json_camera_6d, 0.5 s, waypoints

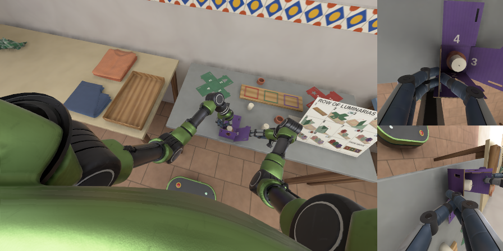R 408 67 908, -66 9 75, -67 -54 -52, 0, tips 0 25 139, 12 20 155, -12 23 156. L 221 -5 904, 10 48 87, 91 31 -28, 0, tips 0 6 142, 12 -8 145, -12 -7 144. Base. Camera 908, 0 -45 -90
{"right": {"position": [0.408, 0.067, 0.908], "rotation": [-0.355, 0.839, -0.413, -0.667, -0.537, -0.517], "gripper": 0.000, "thumb": [0.000, 0.025, 0.139], "index": [0.012, 0.020, 0.155], "middle": [-0.012, 0.023, 0.156]}, "left": {"position": [0.221, -0.005, 0.904], "rotation": [0.402, -0.822, 0.404, 0.910, 0.309, -0.275], "gripper": 0.000, "thumb": [0.000, 0.006, 0.142], "index": [0.012, -0.008, 0.145], "middle": [-0.012, -0.007, 0.144]}, "base": [0.000, 0.000, 0.000]}

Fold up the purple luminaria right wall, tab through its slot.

{"right": {"position": [0.364, 0.040, 0.893], "rotation": [-0.353, 0.838, -0.416, -0.663, -0.538, -0.521], "gripper": 0.000, "thumb": [0.000, 0.033, 0.131], "index": [0.012, 0.017, 0.154], "middle": [-0.012, 0.018, 0.156]}, "left": {"position": [0.233, -0.001, 0.904], "rotation": [0.398, -0.824, 0.404, 0.918, 0.355, -0.179], "gripper": 0.000, "thumb": [0.000, -0.014, 0.132], "index": [0.012, 0.012, 0.134], "middle": [-0.012, 0.011, 0.135]}, "base": [-0.001, 0.000, 0.000]}
